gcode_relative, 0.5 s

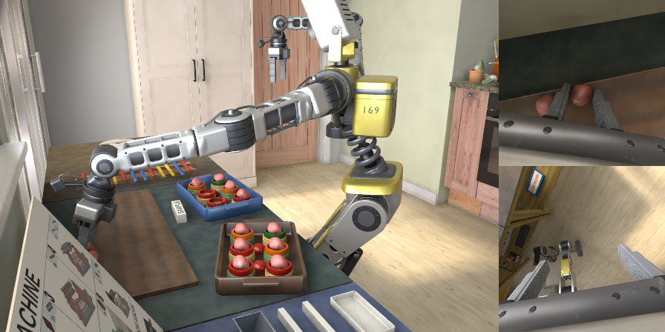R 349 -307 311, 0 0 -100, 0 -100 0, 110. L 474 689 41, 32 12 -94, 36 -93 0, 37. Base. Camera -219 1364 502, 37 -88 -30, -92 -38 -2

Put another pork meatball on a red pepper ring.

T2 G91 G1 X0.3 Y-0.5 Z0.0 A0.0 B0.0 C0.0 S31.3
